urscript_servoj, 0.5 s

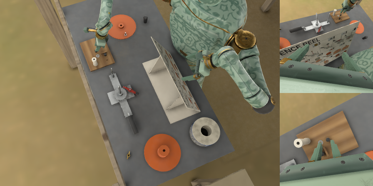R joints 92 67 -92 107 -142 94 51, 516 -396 67, 27 -19 -94, -58 -81 0, 28. L joints 89 57 -43 140 -109 99 -5, 363 129 300, 32 -56 -77, -87 -50 1, 110. Torso joints 293. Base. Camera 897 310 1276, -27 -24 -93, -70 71 2
servoj([1.6069, 1.1735, -1.6032, 1.8710, -2.4850, 1.6409, 0.8903]) # right
rq_move(190) # right
servoj([1.5617, 0.9914, -0.7451, 2.4513, -1.9088, 1.7250, -0.0811]) # left
rq_move(0) # left
set_torso([0.293])
set_base([0.000, 0.000, 0.0000])

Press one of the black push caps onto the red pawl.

servoj([1.5873, 1.1778, -1.5996, 1.8313, -2.4855, 1.5934, 0.8706]) # right
set_base([0.000, 0.000, 0.0001])
